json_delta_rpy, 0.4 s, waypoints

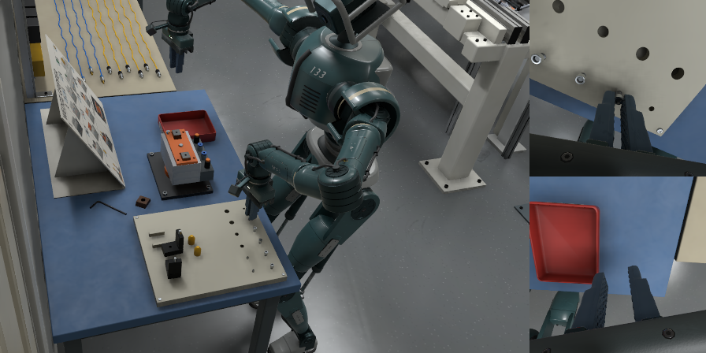R 392 -341 164, 1 0 -100, 29 -96 0, 24. L 311 197 24, 0 0 -100, 26 -97 0, 9. Base. Camera 821 1250 1155, -34 -68 -65, -93 34 13

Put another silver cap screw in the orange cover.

{"right": {"position": {"x": 0.0, "y": -0.1, "z": -0.2}}, "left": {"position": {"x": 13.5, "y": -35.5, "z": 53.6}, "rotation": {"roll": -0.1, "pitch": -0.1, "yaw": -1.5}, "grip": 0.00}, "base": {"forward": -0.1, "left": 0.0, "turn_left": 0.0}}
